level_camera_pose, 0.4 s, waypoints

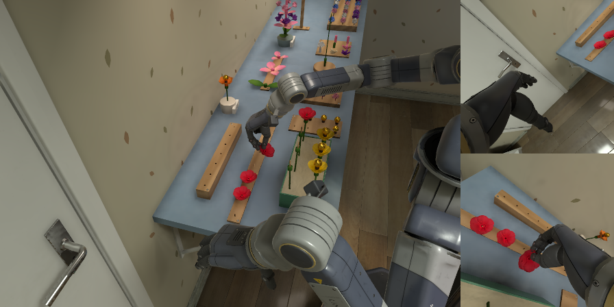R 50 762 841, 12 99 -4, -92 13 37, 0, tips 15 40 125, 24 54 125, 7 52 126, -10 41 61, -21 40 55. L -18 569 314, 0 100 0, 84 0 -54, 96, tips 15 12 123, 21 -106 124, 4 -106 125, -13 -107 122, -28 -104 102. Base. Camera 872, -4 69 73, 100 6 0
R512691460512599496408513537000t500500500i500500500m500500500r500500500l500500500 L495642329500600500584500446096t500500500i500500500m500500500r500500500l500500500 B500500500

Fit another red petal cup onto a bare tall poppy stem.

R533659462556582486421557522001t501504498i499498499m500498499l501499501 L496642329
